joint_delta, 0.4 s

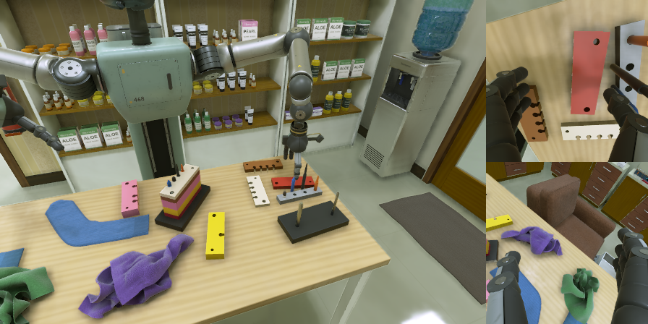R joints 54 117 -30 141 -36 5 -172, 478 -336 1163, 82 29 -50, 50 -79 36, 126, tips 0 -75 145, 23 74 147, 0 74 147, -23 74 147. L joints 129 66 -140 110 -74 9 -75, 449 428 868, -2 3 -100, 91 -41 -3, 102, tips 0 61 145, 23 -59 146, 0 -59 146, -23 -59 146. Torso joints 660. Base. Camera 1118 -110 1481, -73 35 -58, 43 91 1

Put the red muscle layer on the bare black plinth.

R501501498501501500499500 L444501534482501493513501t500501500i500499501m500499501r500499501 B500500500
